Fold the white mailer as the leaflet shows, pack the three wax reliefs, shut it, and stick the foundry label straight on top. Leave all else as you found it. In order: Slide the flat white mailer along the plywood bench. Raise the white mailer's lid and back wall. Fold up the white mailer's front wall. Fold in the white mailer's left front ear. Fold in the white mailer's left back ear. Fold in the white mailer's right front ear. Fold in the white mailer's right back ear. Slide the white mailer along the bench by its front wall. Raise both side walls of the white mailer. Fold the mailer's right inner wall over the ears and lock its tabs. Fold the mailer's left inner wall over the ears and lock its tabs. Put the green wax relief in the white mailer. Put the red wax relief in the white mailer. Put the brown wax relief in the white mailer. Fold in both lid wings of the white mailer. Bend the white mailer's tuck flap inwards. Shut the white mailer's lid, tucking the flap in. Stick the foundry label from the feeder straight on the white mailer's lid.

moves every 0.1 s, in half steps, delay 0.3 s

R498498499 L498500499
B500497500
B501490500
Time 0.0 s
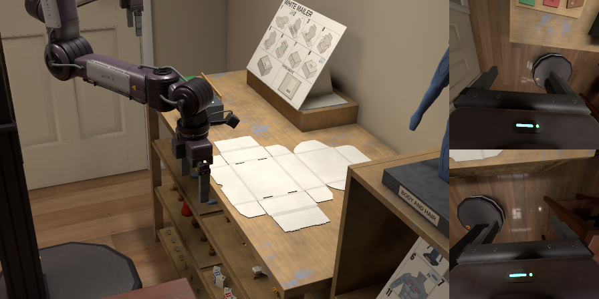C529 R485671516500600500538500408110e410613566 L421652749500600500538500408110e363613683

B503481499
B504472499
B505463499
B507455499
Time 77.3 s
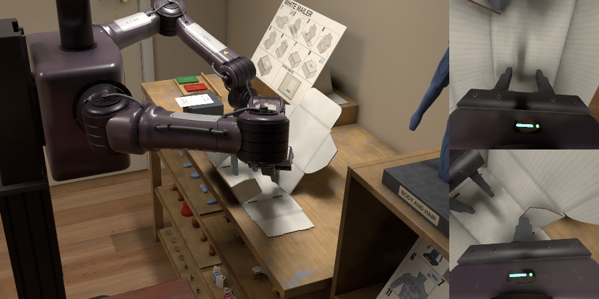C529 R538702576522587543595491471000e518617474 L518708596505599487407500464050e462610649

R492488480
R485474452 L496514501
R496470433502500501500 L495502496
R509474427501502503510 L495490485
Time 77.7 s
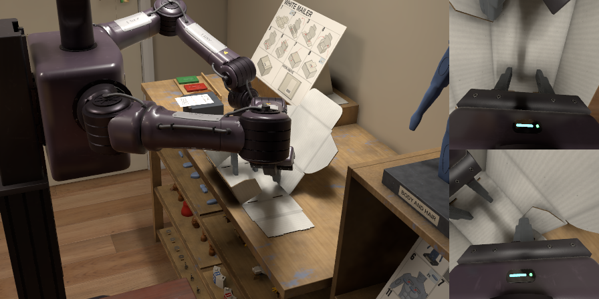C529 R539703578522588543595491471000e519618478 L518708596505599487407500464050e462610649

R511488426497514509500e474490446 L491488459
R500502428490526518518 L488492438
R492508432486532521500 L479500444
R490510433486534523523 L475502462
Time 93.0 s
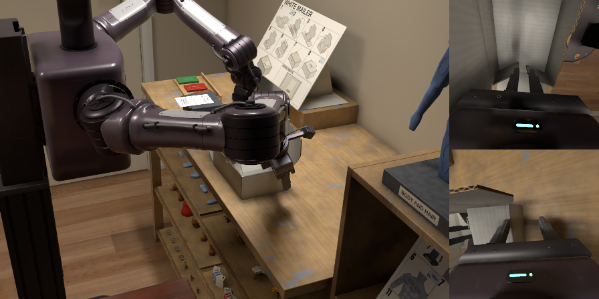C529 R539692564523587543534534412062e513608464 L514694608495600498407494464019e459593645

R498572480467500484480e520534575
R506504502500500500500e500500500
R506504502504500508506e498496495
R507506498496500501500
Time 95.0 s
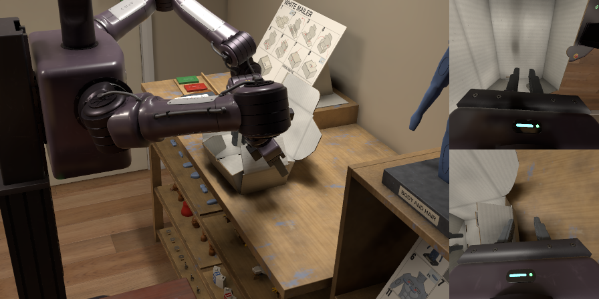C529 R540689567542585533537517409041e516605473 L513690608494600497407494464019e457590645

R517490457513490524500e472508454 L478500556505494493540e466496530
R516490459513492524500 L479504554503494492540e464498530
R509492475 L486502533
R501498492502498505500 L493500513501500498500
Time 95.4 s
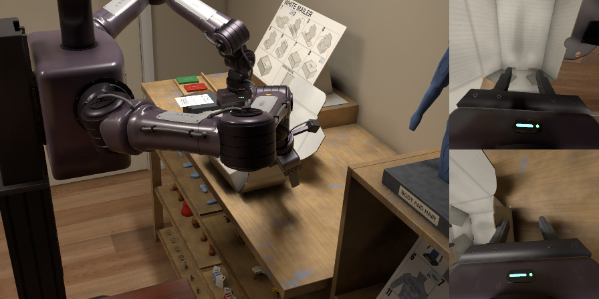C529 R544687557522587544538534414062e509610456 L510685615498600499408498462058e451588650

hold
R498500499 L498500499
hold
hold
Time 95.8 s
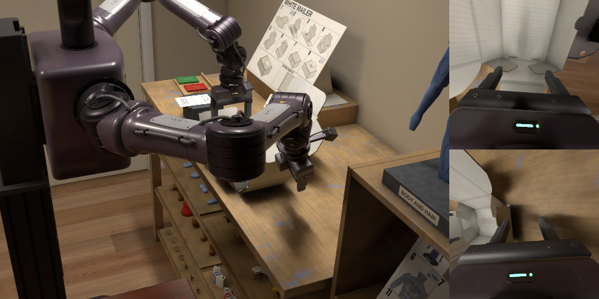C529 R546685551511586550537543418062e505611451 L508685623502600501409502459098e445587655

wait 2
L497500501
R495498502
L497500501
hold
R498500499
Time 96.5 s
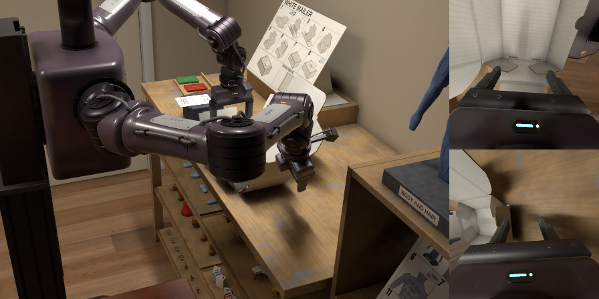C529 R547686551511586550537543418062e505611451 L508686623502600501409502460098e445587655

hold
L496508505
L495522513
L497526516500500500480e507524509
L497522509
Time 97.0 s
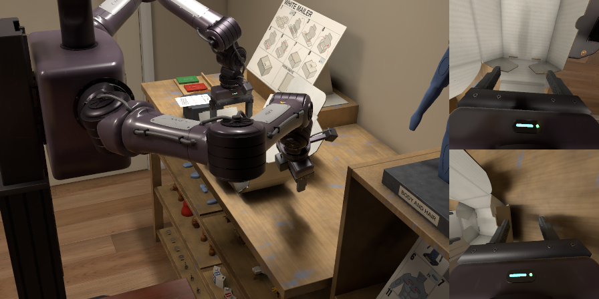C529 R546686551511586550537543418062e505611451 L508686623502600501409502460098e445587655

L498514499500500500461
L497516490
R499502504502502501500 L499518485500500500460
R500506506506502502500 L502520484499500502460
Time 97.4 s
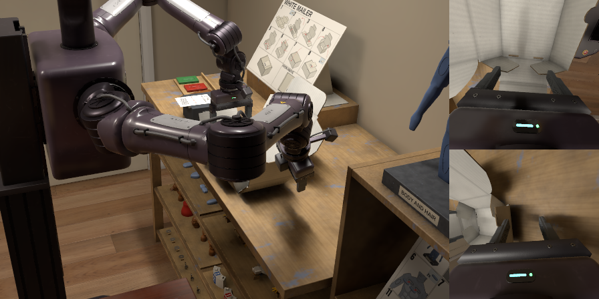C529 R546686551511586550537543418062e505611451 L507690625502600501409502459098e445590657

R497508508508500503500 L501522485499500504467
R497508509508500503500 L499522491499500504500
R497508509509500503500 L498518495496500505500
R497508509509500503500 L494516498495500507500
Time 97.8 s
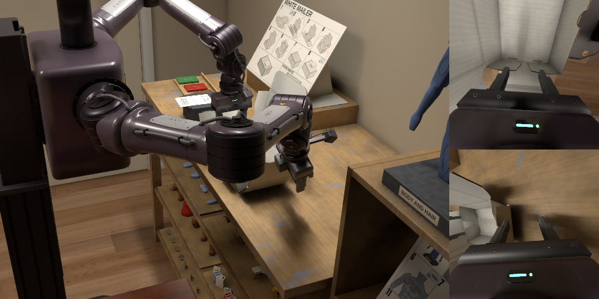C529 R546686552510585552536545418062e505611451 L508691623501600501409501459054e447591656

R497506508506500502500 L496518501
hold
L495516502
hold
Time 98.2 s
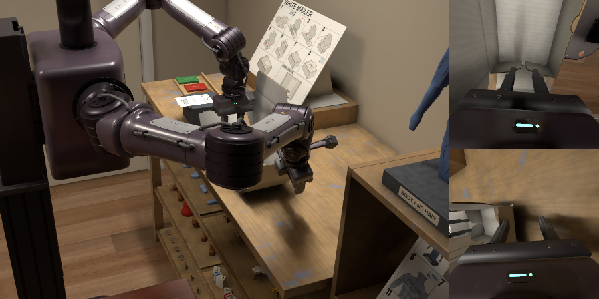C529 R545688554508582557535551422062e505614450 L508693621498600499409497459035e449592655

hold
hold
hold
R501500504
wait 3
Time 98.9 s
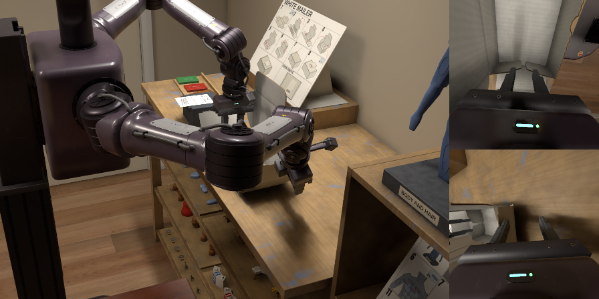C529 R545689554508581558535552422062e505614450 L508693621497600498409497459035e450593654

R486486529498502499500
R472474560492502497500
R463478580489500496500
R461488588487500495500e544472581
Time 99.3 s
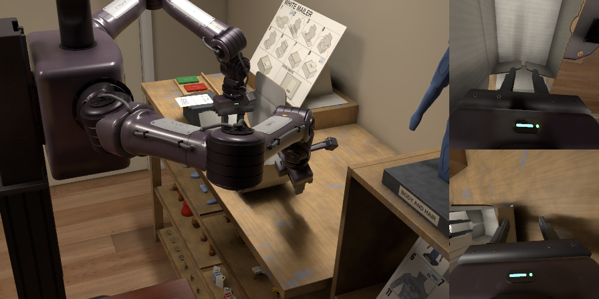C529 R546689555508581558535552422062e505614450 L508693621497600498409497459035e450593655

R461506586487500493500e541476593
R466520579489500490500e535486593
R475528553488502485500
R487528525485504482500
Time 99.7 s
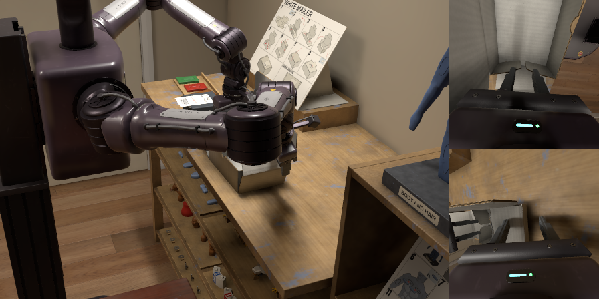C529 R538685572511585551536544418062e513610463 L508693621497600498409497459035e450593654

R491526514483506477500
R493526514481506474494
R495528509478504471500
R500530500475502470478e504504578
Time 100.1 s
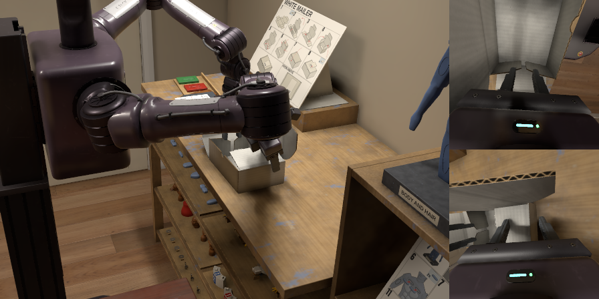C529 R534691582523588542538531413062e518607481 L508693621497600498409497459034e450593654

R502528494477502475500e505530563
R503528491481502481477e506546544
R503530491489500490500e505542523 L495516502501500503500
R502532494495500496497 L495516502
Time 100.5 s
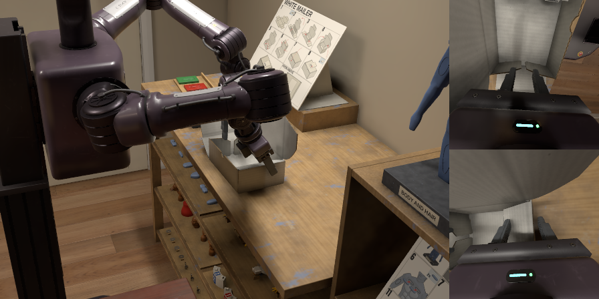C529 R533697583543586527541508409050e520606497 L508693621497600498409497460035e450593654

R501526496498500499500
R501518498499500502486
R502510494
R503508492498500499490
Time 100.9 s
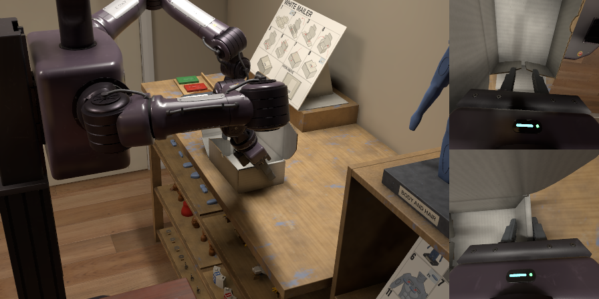C529 R533703582549585521540499408031e521614503 L508693621497600498409497460034e450593654

R499500502498500499490 L502500501500500500500
R499502504498500499490
R499502502496500499491
R498502499496500499492
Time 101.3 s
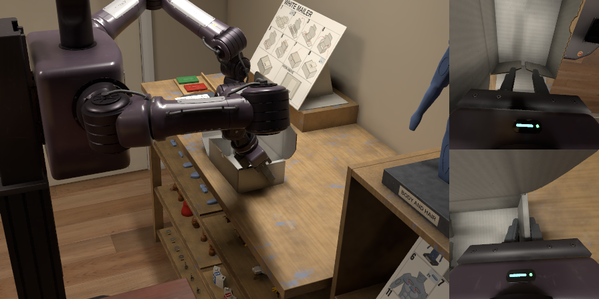C529 R534703581549585522540501408021e521615501 L508693621497600498409497460035e450593654

R497502501498500499494
R497502501498500499495
R497502501500500500495
hold
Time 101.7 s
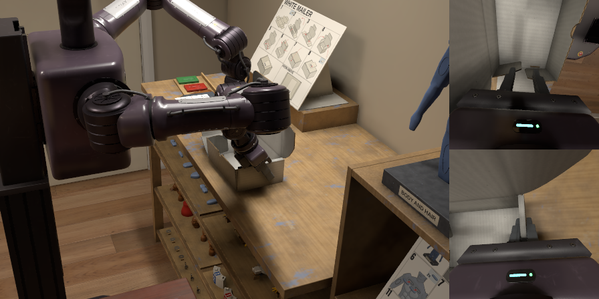C529 R534703582549585521540500408009e521615502 L509693621497600498409497459036e450592654

R497502501500500500510 L496502499
R499504497499498502508 L494508498
R498510493497498501495 L492514499499500502500
R499510491 L492516499499500504500
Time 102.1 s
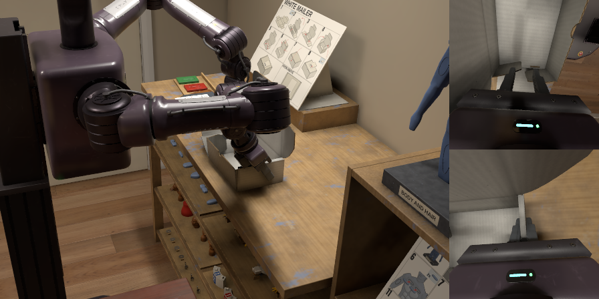C529 R534703582549585521540500408009e521615502 L509693621497600498409497459036e450592654

R501504490500500500486
R503494491
R503492492 L492514499
R504492495
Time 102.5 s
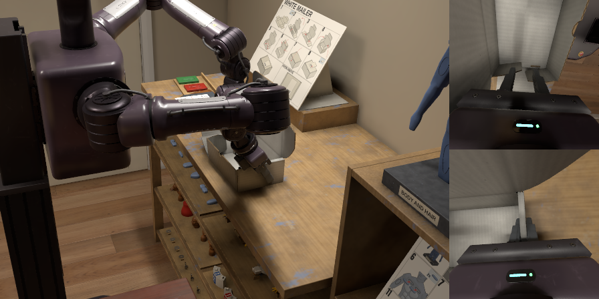C529 R534705581548585521540499409009e521616502 L508693622498600499409497459036e450593655

hold
hold
R497504497500502500508
R492512499
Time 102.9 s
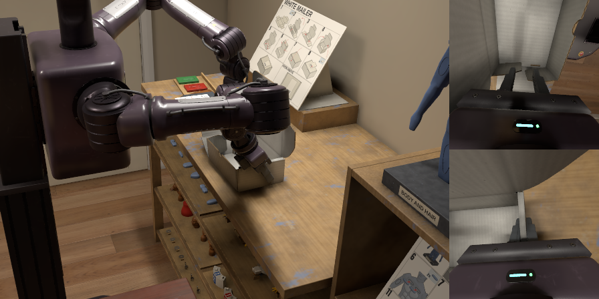C529 R534704581549585520540499409009e521616502 L508693622498600499409498460036e449593655

R491518501500504500500
R494524500 L494508500499500504509
R494528500498500499508 L492476504496496505500
R496528501 L492440510494488504512
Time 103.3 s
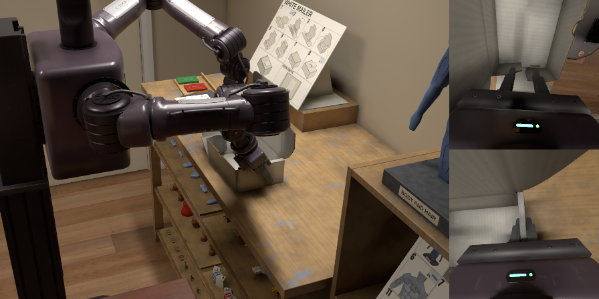C529 R533705581549585520539500408009e521616502 L508693621498600499409498459036e450593655

R497528501 L496424518491474501500
R497528501 L493436525487462500515
R497530501 L494450536485454499500e451498530
Re501528503 L496460543484448498503e448504533
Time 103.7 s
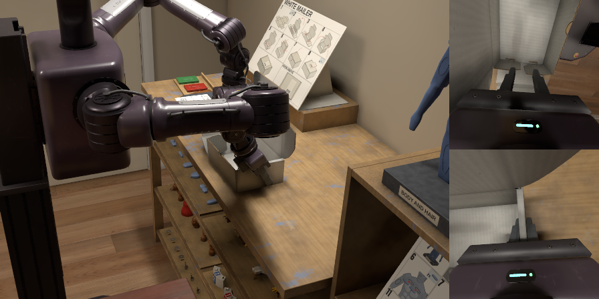C529 R533707581547586520539499408010e521617502 L507685623497600496412495453043e447591656

L495466545484444498500e448512533
R497526501 L495470545483444500500e449518531
R500516500 L495478545480444502500e455522526
R502504494502502494500 L495488545477446505505
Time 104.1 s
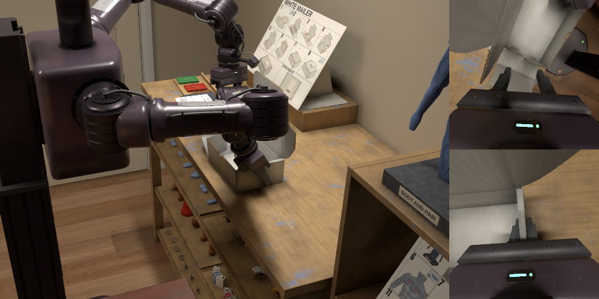C529 R533707580547586519539499408010e521619502 L506674631502599484434489425054e436590662

R507502475 L493500544476448507500
R514500454 L494510542476448508503
R519500439502502494500 L496518535476448507500
R522502438e498492444 L499530527478450503500
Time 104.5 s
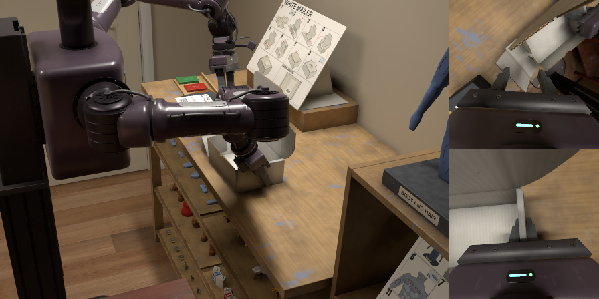C529 R533707580547586519539500408010e521619501 L505670641509595471471475408059e425595669

R517504453499502496500e498496463 L501550515480452495500
R511506470e499500478 L506568502483452488500
R505512485e499504491 L511584487488452479500
R503516491e501508498 L512588477492456474500
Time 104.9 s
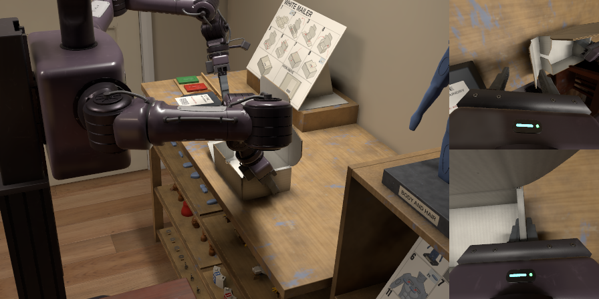C529 R537706568548586519536500407010e521618490 L504676649520589460508458410062e416604673

R503516492e502510501 L509554482496472482500
Re498510499 L503518491
hold
hold
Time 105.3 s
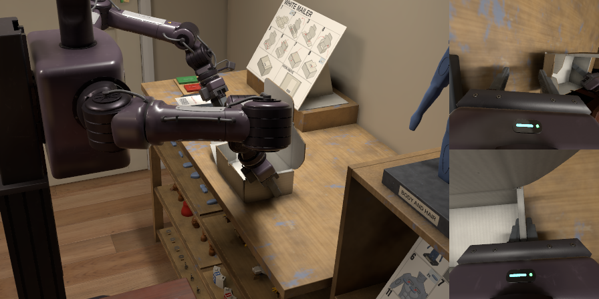C529 R537707567547586518536500407010e521618487 L506694647545581463530447421062e403616676

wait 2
L501498496
L502498494
L502498494
hold
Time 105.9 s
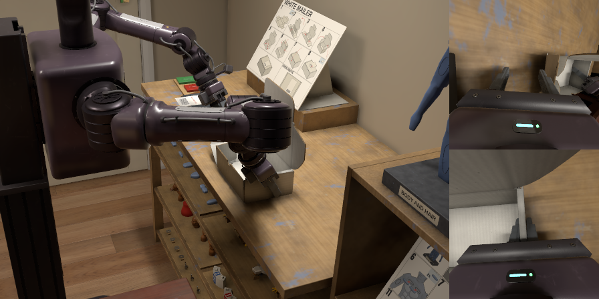C529 R538707567547586518536500407010e521618487 L506694646547581464530447421062e401617676

hold
R503516492500498494490 L515494486500502500500
L529488472
L530468456504502501500
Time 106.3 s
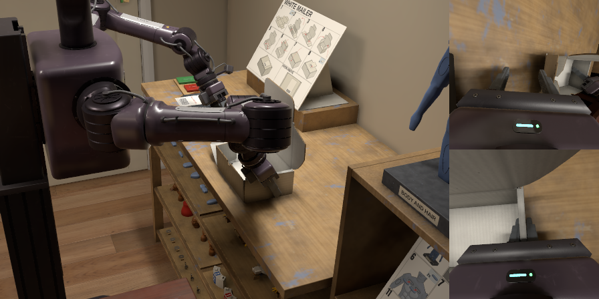C529 R538707567547586518536500407010e521618487 L507694646547581464530447421062e402617676

L526452439509502503500e541474498
L532454414511500504500e562468492
L536472396513500505500e584468485
L538500392514500503500e600474474
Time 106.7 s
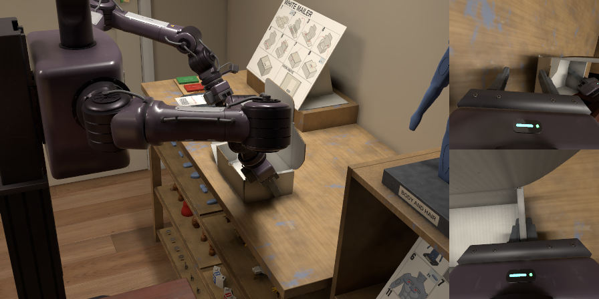C529 R538707566547586517535499406009e521618487 L511691641546581464530447420062e407616676

L534522402515498501500e600480467
L521530435520496498500e581490469
L509528469525496496500
L504526482527496495500
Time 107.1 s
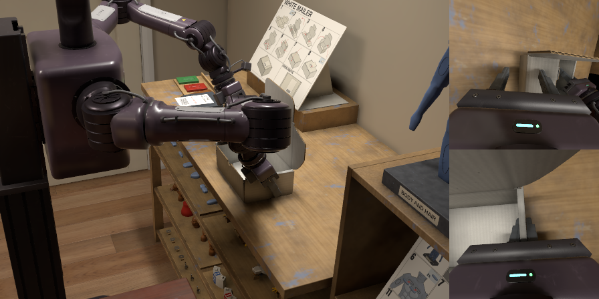C529 R538707566547586518535500406009e521618487 L519685620544585472531456416062e424609673

L503528484530496494494
L503528492535496496500
L499530502539496497478
L498530506535498497500
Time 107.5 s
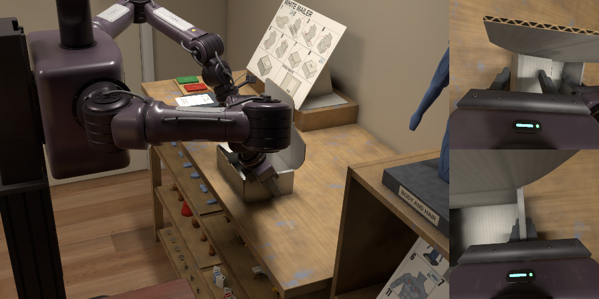C529 R538707566547586517535499406009e521618487 L522691611547588488533470410062e438607667

L498528506528500499476e542520470
L497528508515500499500e524530487
L497532503504500499496e508534501
L499528504e503526503
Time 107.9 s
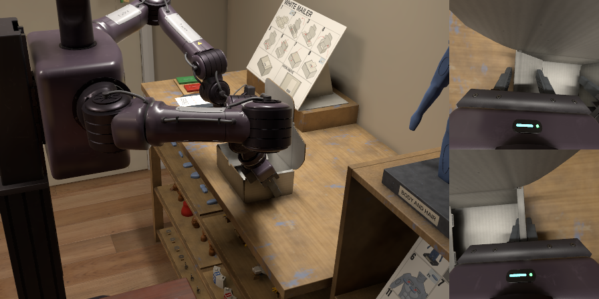C529 R538707566547586518535500406009e521618487 L523697610550586512534493406044e451606658

L499522502499500502486e501518503
L499510504
L496508505499500502490
L496508505503500503490
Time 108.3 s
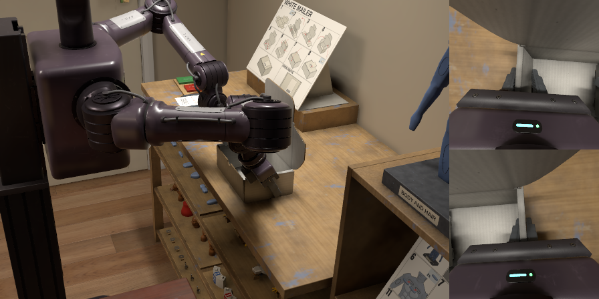C529 R538707566547586518535500406009e521618487 L522703611550584518534500406031e454611657

L495506507505500504490
L496504505505500504490
L497500503503500503491
L497500501503502503493
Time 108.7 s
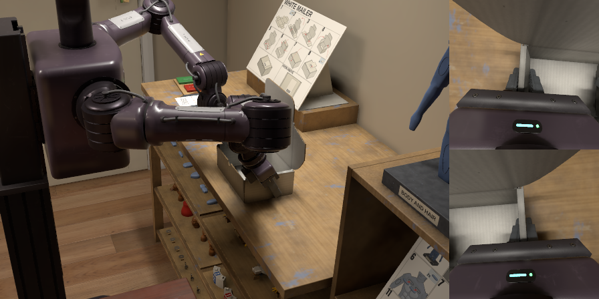C529 R538707566547586518535500406009e521618487 L522703612551584517535498406020e453612659

L501500498502502501495
L501500496500500500495
hold
hold
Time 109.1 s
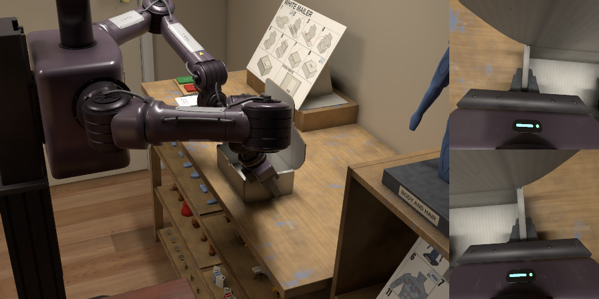C529 R538707566547586517535500406009e521618487 L521703614550585518535500406009e452612659

R501516496500498494508 L501508496500502500508
L499516496
L499526496
R501516496502498494500 L499534497498502499508e502530505
R501516496502500494508 L499530496497500501508e496532505
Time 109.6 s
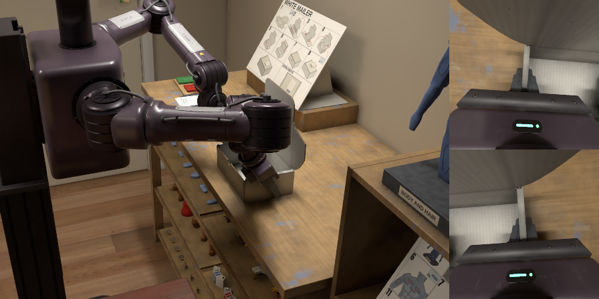C529 R538707566547586517535499406009e521618487 L521703614550585519535500406008e453612658

R502516494502502494510 L501528498e495532507
L501528498
R501520496 L501530498501502498510
R501522496
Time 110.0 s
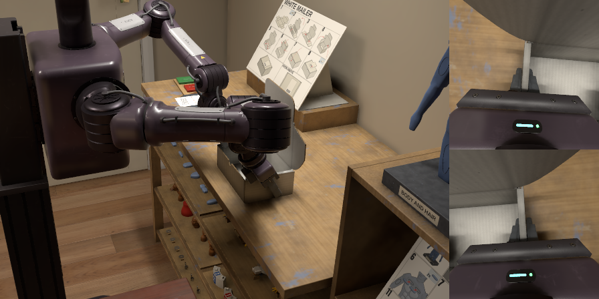C529 R538707566548586518535500406016e521618487 L521706614549585519535500406010e453615659

R501524496
R502524494498500493500 L502526501504500495500
R503526492496500492500 L501526503508500496500
R503526491494500492500 L501528504510500497500
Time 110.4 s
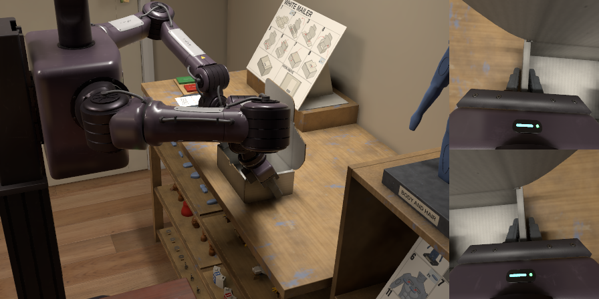C529 R538707566548586517534500406019e521618487 L521707613548586517534500406020e452617659

R503526491491500490500 L502528507514500496500
R503526491491498490500 L502528507514500496500
R503526491493498491500 L502528507511500498500
L502528505510500497500
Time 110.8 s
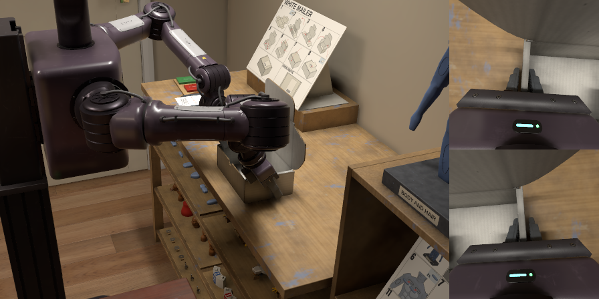C529 R538707565548586514534496406019e521618489 L521707614547586520534503406020e453617658

R503526492499500491500
hold
L503528503505498493500
hold
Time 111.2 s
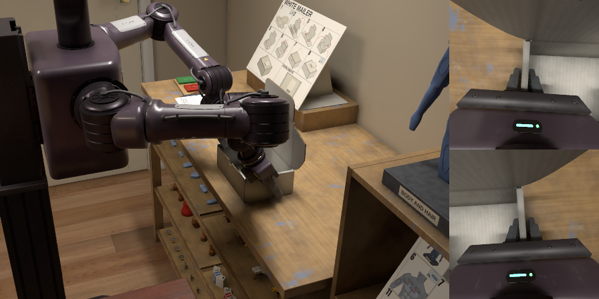C529 R538707565549586510535491407020e521618492 L520707614545586524533509406020e456616656

hold
R501510498508500494506 L505512498495498490506
R499494504518500498512 L507496492488498487512
R499472502514500496500 L506474494492498487500
R498450499506500496517 L501452496499498491516e489478507
R488430498502500501500 L485430495498500499500e490460503
